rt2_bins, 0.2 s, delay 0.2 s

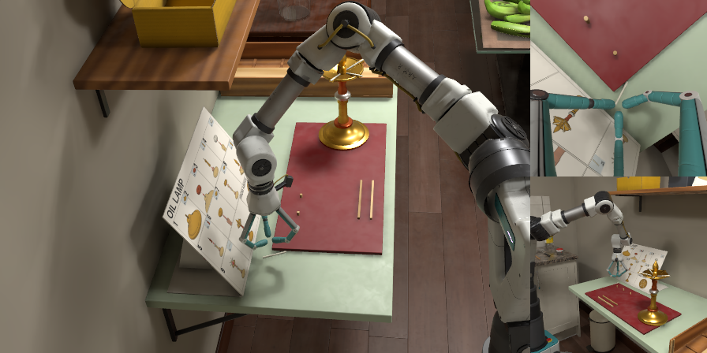R 505 -366 852, -1 -1 -100, -15 99 0, 14, tips 0 -13 167, 12 7 167, -11 7 167. Base. Camera 421 855 2134, 5 -76 -65, -100 2 -10

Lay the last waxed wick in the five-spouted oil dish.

0 128 127 127 127 127 129 235 128 128 128 128 128 128 128 128 128 128 128 128
